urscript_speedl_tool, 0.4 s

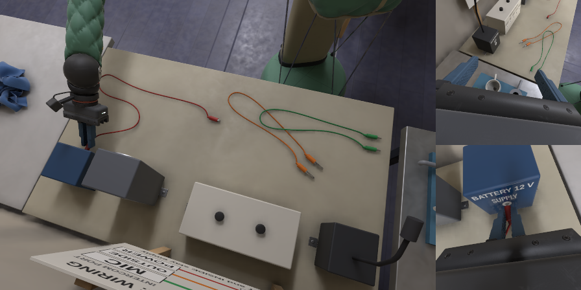R -433 656 239, -21 67 -71, -96 1 29, 11. L 545 432 110, -82 56 -12, -1 20 98, 110. Camera 1529, -7 95 32, 100 7 0

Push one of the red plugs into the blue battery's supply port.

speedl(in_tool([0.015, 0.000, 0.016, 0.01, 0.01, -0.02]), a=5) # right
rq_move(255) # right
speedl(in_tool([0.000, 0.000, -0.001, 0.00, 0.00, 0.00]), a=5) # left
rq_move(0) # left
